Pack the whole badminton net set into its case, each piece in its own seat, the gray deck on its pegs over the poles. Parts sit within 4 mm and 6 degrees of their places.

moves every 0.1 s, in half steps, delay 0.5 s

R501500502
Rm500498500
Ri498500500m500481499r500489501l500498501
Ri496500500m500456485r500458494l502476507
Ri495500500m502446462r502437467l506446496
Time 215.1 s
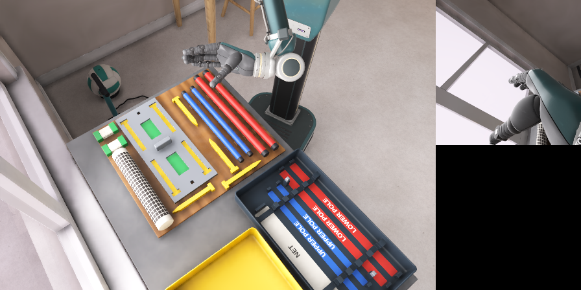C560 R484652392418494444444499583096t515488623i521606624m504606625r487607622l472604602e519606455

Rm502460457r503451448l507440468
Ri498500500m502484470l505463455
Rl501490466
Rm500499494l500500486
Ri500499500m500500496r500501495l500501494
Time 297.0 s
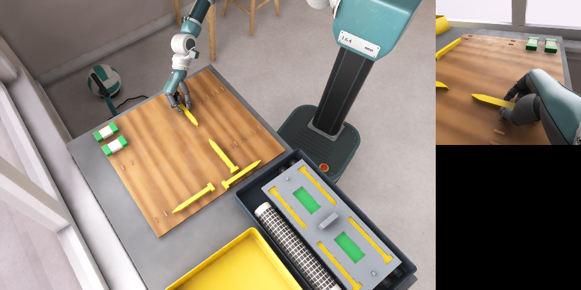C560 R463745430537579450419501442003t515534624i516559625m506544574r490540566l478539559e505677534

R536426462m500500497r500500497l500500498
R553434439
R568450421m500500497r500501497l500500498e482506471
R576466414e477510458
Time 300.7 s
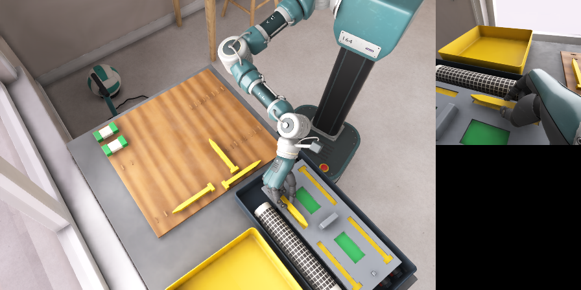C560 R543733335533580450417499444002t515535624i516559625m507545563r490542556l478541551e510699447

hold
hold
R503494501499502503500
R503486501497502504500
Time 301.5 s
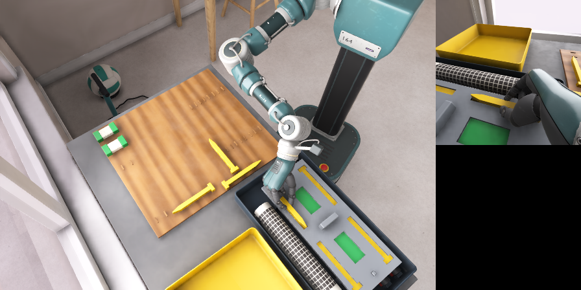C560 R543735336532580449417498445002t515535624i516559625m507545563r490542556l478541551e510700448

hold
hold
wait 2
R503500501
hold
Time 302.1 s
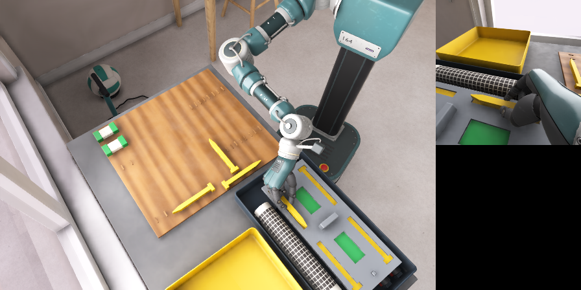C560 R543734335531580448417497445002t515535624i516559625m507545563r490542556l478541551e510700447

hold
R501504502
R501508502
R501508502
R503506501
hold
R503504501
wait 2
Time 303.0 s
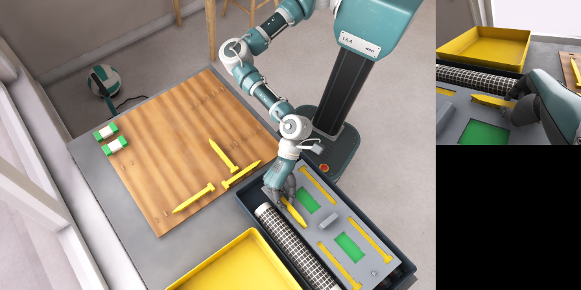C560 R543735336531580448417497445002t515535624i516559625m507545563r490542556l478541551e510701448

hold
R503496501503498498500e496488497
R503490501504498495500e495484496
R502488499
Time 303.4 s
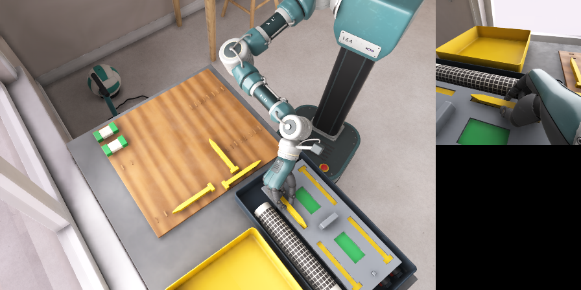C560 R543735336531580448417497445002t515535624i516559625m507545563r490542556l478541551e510701448

hold
hold
hold
R503502501499500503500
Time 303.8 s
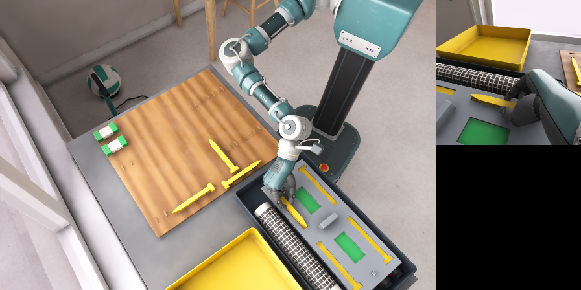C560 R543734336533580450417499444002t515535624i516559625m507545563r490542556l478541551e510699447

R503506501497502504500
R503510501
R503508501
hold
R503502501
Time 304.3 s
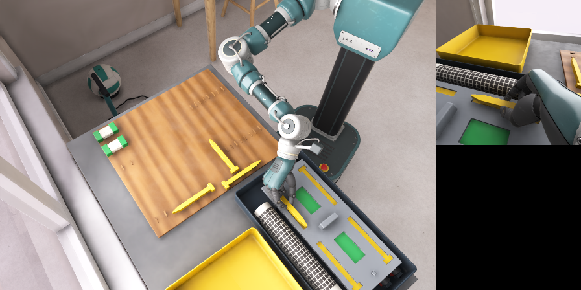C560 R543734336533580450417499444002t515535624i516559625m507545563r490542556l478541551e510699447

hold
hold
R503494501499498503500
R503488501
